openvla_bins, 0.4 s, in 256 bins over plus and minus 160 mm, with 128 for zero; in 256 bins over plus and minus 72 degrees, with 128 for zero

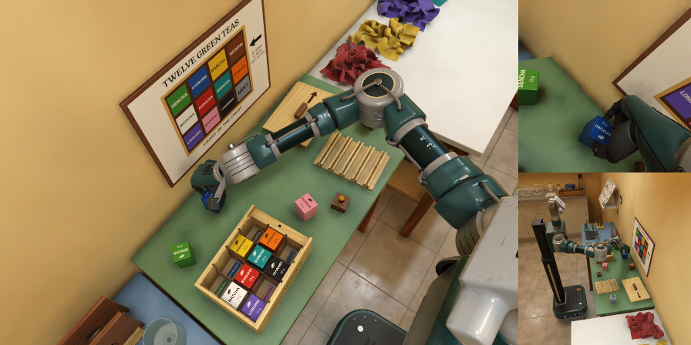R -131 61 952, 6 52 85, -91 -31 26, 27, tips 15 17 124, 15 73 126, 6 44 74, -9 40 66, -21 39 59. Base. Camera 887, -9 -52 -85

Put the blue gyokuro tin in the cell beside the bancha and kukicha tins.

128 128 128 128 128 128 26 129 139 127 129 120 127 128 128 124 128 128 126 129 128 125 128 128 128
